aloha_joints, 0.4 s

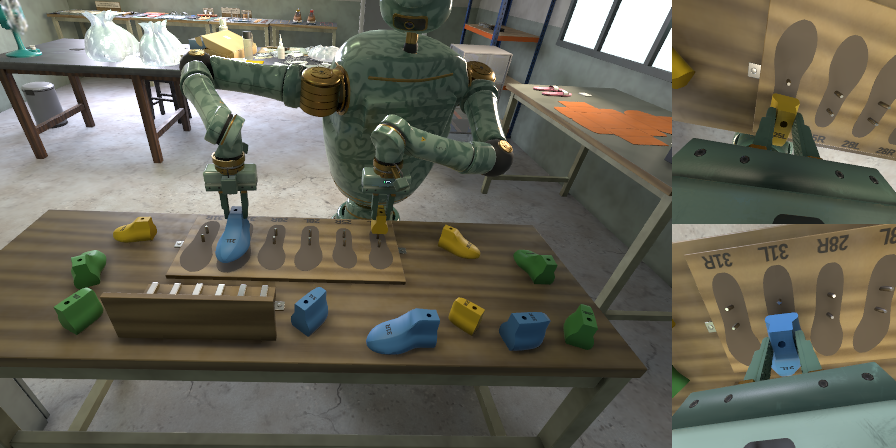R joints 91 121 -87 132 -119 94 -4, 258 -498 105, 0 0 -100, 24 97 0, 31. L joints 81 -16 -80 92 118 -135 -47, 346 -151 90, 0 0 -100, -34 -94 0, 23. Torso joints 209. Base. Camera 1017 -551 590, -76 31 -57, 35 94 5
[1.420, -0.280, -1.389, 1.602, 2.061, -2.360, -0.819, 0.21, 1.580, 2.116, -1.520, 2.304, -2.075, 1.647, -0.064, 0.29, 0.209, 0.000, 0.000, 0.000]

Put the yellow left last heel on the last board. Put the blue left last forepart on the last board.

[1.419, -0.280, -1.394, 1.601, 2.056, -2.354, -0.805, 0.12, 1.585, 2.122, -1.533, 2.305, -2.075, 1.630, -0.054, 0.19, 0.209, 0.000, 0.000, 0.000]
